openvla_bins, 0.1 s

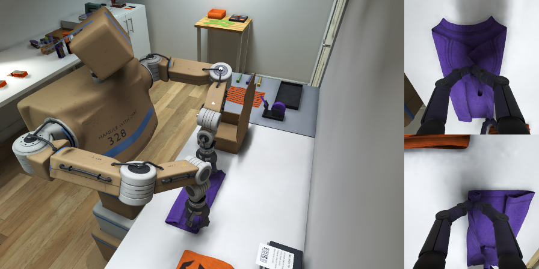R -18 345 1009, -1 77 64, -92 -26 30, 0, tips 0 -6 147, 0 10 146. L 18 176 1182, -1 77 64, 92 26 -31, 0, tips 0 7 146, 0 -9 147. Base. Camera 947, 0 -76 -64

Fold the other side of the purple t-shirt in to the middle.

128 129 129 128 128 128 0 128 128 128 128 128 128 127 130 130 128 128 128 0 128 128 128 128 128 128 128 128 128
